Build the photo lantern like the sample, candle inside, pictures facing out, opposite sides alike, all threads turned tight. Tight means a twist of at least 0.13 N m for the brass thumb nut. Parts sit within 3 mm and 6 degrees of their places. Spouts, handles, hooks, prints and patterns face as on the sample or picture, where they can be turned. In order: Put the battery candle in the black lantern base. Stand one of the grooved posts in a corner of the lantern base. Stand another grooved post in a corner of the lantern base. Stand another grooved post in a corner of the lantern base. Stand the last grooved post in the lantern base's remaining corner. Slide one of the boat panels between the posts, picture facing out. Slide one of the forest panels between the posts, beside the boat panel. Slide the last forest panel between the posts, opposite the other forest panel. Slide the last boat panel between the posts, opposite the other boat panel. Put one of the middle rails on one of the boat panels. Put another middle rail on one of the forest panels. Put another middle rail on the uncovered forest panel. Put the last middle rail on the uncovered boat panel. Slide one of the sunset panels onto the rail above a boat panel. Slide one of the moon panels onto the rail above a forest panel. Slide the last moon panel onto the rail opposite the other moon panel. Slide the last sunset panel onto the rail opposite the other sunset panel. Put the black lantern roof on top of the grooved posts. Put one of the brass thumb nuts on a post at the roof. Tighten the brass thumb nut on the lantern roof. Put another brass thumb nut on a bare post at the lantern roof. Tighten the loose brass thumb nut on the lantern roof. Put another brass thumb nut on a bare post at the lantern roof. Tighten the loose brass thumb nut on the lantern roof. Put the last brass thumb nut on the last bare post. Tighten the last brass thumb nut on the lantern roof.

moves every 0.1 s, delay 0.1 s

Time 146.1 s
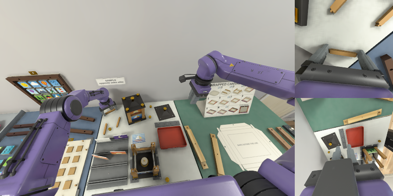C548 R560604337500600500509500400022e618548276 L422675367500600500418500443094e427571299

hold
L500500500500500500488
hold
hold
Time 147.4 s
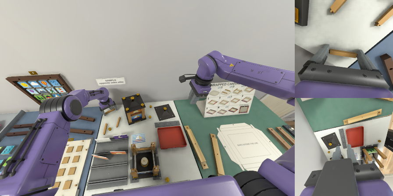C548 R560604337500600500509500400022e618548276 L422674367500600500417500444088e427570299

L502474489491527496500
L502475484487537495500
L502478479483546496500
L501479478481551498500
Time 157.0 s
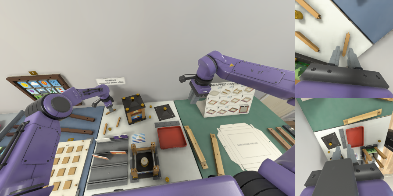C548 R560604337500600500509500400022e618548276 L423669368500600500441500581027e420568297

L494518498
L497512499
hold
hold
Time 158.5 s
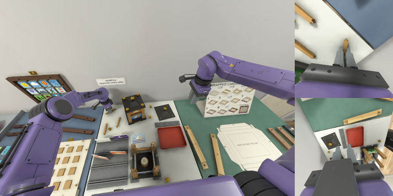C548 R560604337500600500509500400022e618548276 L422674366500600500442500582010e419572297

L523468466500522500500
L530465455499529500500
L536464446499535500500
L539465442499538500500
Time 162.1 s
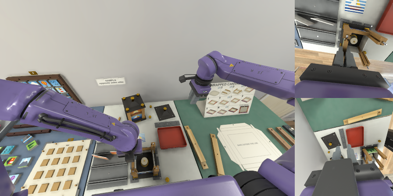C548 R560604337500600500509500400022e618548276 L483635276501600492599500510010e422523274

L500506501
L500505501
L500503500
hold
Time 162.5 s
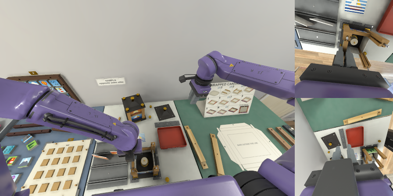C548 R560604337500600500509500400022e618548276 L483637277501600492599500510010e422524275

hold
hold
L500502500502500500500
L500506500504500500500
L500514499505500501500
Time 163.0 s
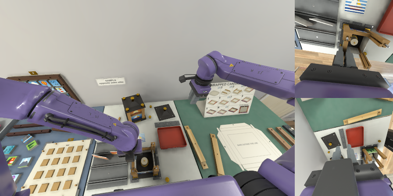C548 R560604337500600500509500400022e618548276 L483638277501600492599500510010e423523275

L500522499506500501500
L500531499
L500535499503500500500
L500532499
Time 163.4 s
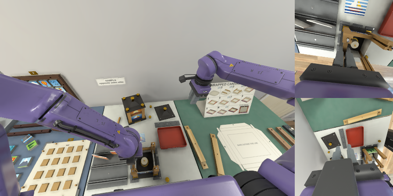C548 R560604337500600500509500400022e618548276 L483644277500600499599500510010e432522276

L500525500
L500516500
L500510500
hold
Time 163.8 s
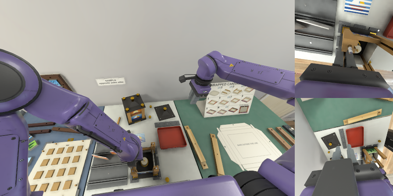C548 R560604337500600500509500400022e618548276 L483654277500600499599500510010e442525279

hold
hold
L499500500501500500512
hold
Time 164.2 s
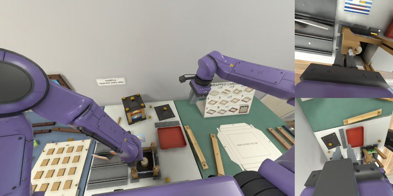C548 R560604337500600500509500400022e618548276 L483655277500600500599500511010e444526280

hold
hold
L500499500
L500496500
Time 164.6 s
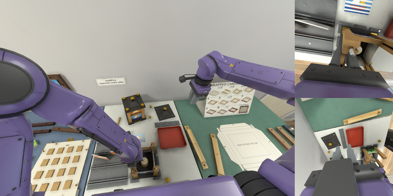C548 R560604337500600500509500400022e618548276 L482655277500600500599500511022e444525279

L500490500
L499479501
L498467503500500500505
L496455506499501500500
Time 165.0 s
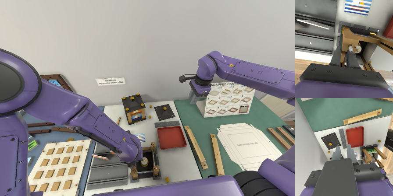C548 R560604337500600500509500400022e618548276 L482652277500600500599500511022e441524278

L492449510e441491480
L487450518499502500500e440496479
L482457525500503500500e445501480
L477473534500504500500
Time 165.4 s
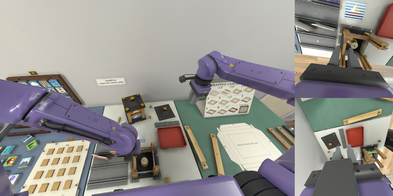C548 R560604337500600500509500400022e618548276 L480636280500600500600500510027e423520272

L472489540500504501500
L469508544500504501500
L468521546500504501500
L468530546500504500500
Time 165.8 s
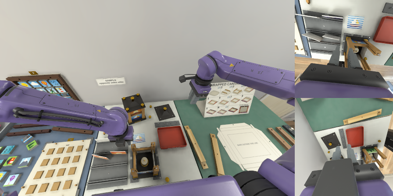C548 R560604337500600500509500400022e618548276 L472630292500600500600500505027e409524269

L467533546500504500500
L467535546501504500500
L467535546501504501500e487533518
L468536546501505501500
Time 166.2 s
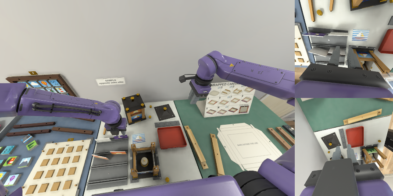C548 R560604337500600500509500400022e618548276 L461640308501600499600499500027e404533275

L468535546501505500500
L468535546501505500500
L468535545501504500500
L470532541501504501500
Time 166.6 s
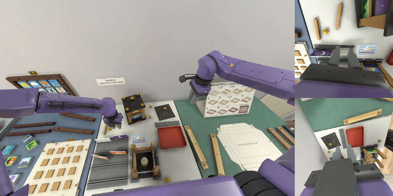C548 R560603337500600500509500400022e618548276 L450652323501600499600499494027e400545280

L474529537501503500500
L481521528501503500500
L487515519
L493508510
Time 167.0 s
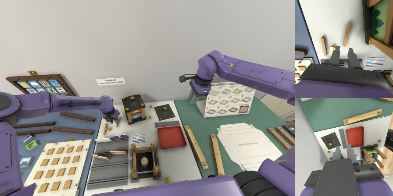C548 R560603337500600500509500400022e618548276 L441662336501600499600499490027e399555285

hold
hold
hold
hold
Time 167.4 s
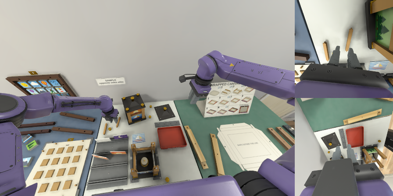C548 R560603337500600500509500400022e618548276 L439664339500600500599500490027e399557286

L502502503
L504505506
L507511511500499500500
L510515515
L510519515500498500500
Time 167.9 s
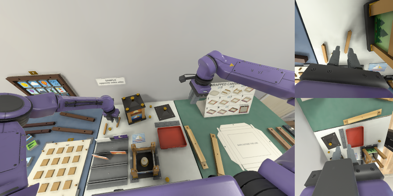C548 R560603337500600500509500400022e618548276 L440666341500600500600500490027e401558287

L508520513
L504519508
L502515504
L501511501
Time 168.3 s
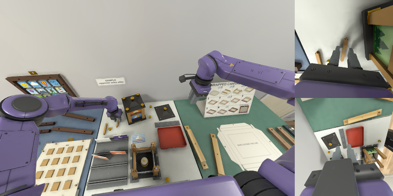C548 R560603337500600500509500400022e618548276 L443673345500600500600500492027e406564291

L500507500
hold
hold
hold
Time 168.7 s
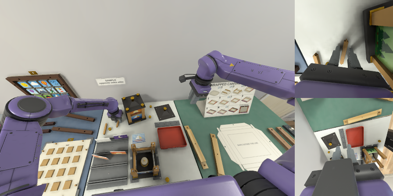C548 R560603337500600500509500400022e618548276 L443675345500600500600500491027e407566292

L500500500500500500473
hold
hold
hold
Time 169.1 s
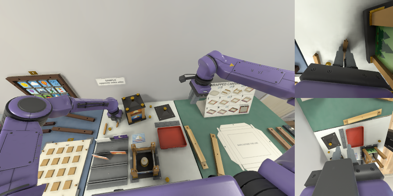C548 R560603337500600500509500400022e618548276 L443675345500600500600500491010e407566292

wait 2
L500495499e496499498
L500488499
L500474500
L500462500
L500453500
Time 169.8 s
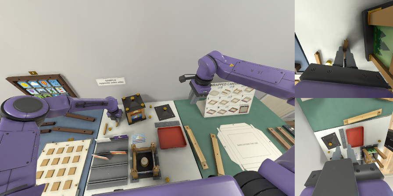C548 R560604337500600500509500400022e618548276 L443672345500600500600500491010e405565291

L500452500
L500461500
L500473500
L500486499
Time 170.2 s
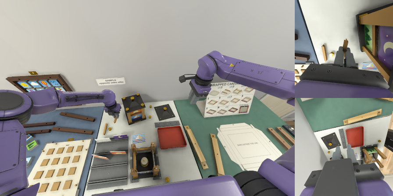C548 R560604337500600500509500400022e618548276 L443656345500600500600500491010e403555288

hold
hold
hold
B499500500
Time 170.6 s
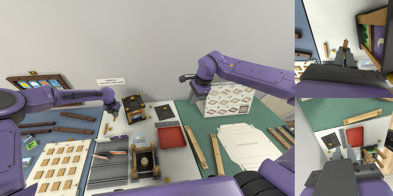C548 R560604337500600500509500400022e618548276 L443653345500600500600500491010e403553286

B491500500
B476500500
B459500500
B448500501
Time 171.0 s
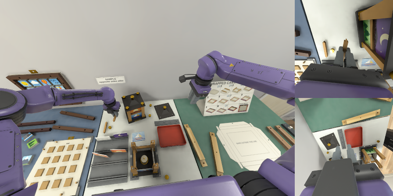C548 R560604336500600499509499400022e618547275 L443654344500600499600499491010e403553286

B446500501
B452500501
B466500500
B484500500
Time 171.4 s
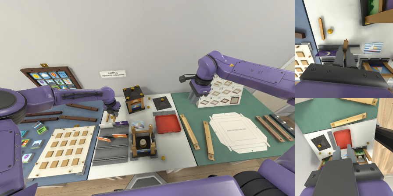C547 R560603338500600501509501400022e618548280 L443652346500600501600500491010e402553291

hold
hold
hold
hold
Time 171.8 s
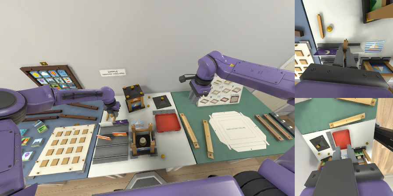C548 R560604337500600500509500400022e618548275 L443653345500600499600500491010e403553285

hold
hold
hold
hold
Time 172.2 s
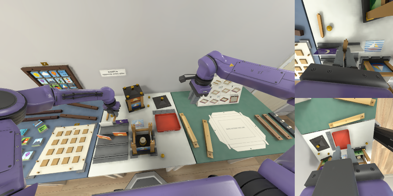C548 R560604337500600500509500400022e618548276 L443653345500600500600500491010e403553287

hold
hold
L504496497
L508492495500499500500
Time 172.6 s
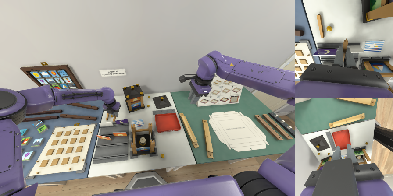C548 R560604337500600500509500400022e618548276 L443653345500600500600500491010e403553287

L518484490
L526477484500498500500
L535469478500497500500
L541465474500496500500
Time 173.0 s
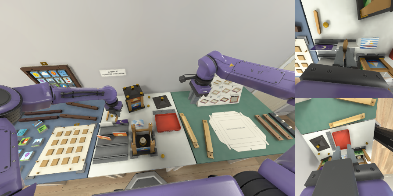C548 R560604337500600500509500400022e618548276 L449647341500600500600500493010e404549285

L544462472499496500500
L545462472499496500500
L546464472499496500500
L547468471499496500500
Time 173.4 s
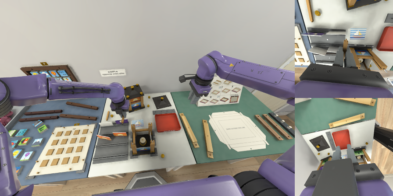C548 R560604337500600500509500400022e618548276 L464634332500600500600500498010e410539283

L549475470499496500500e526480496
L551483468500496500500e529484498
L553491467500496500500
L554496467500495499500
